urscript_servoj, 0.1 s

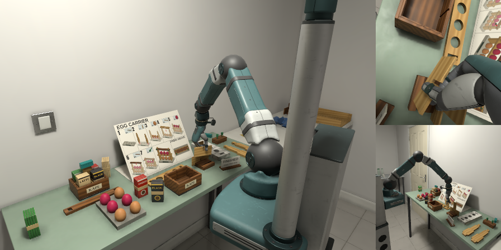R joints 34 40 93 39 -87, 493 -337 133, -28 -54 -80, 55 59 -59, 0, tips 38 56 117, 20 43 116, 5 43 114. Torso joints 721. Base. Camera -169 686 692, 57 -75 -34, -79 -61 0
servoj([0.6007, 0.6973, 1.6183, 0.6888, -1.5169])
rq_move(255)
set_thumb([0.038, 0.056, 0.117])
set_index([0.020, 0.043, 0.116])
set_middle([0.005, 0.043, 0.114])
set_torso([0.721])
set_base([0.000, 0.000, 0.0000])

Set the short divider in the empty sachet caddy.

servoj([0.5538, 0.6717, 1.6676, 0.7011, -1.1812])
set_thumb([0.029, 0.058, 0.117])
set_index([0.020, 0.041, 0.114])
set_base([0.000, 0.000, -0.0002])
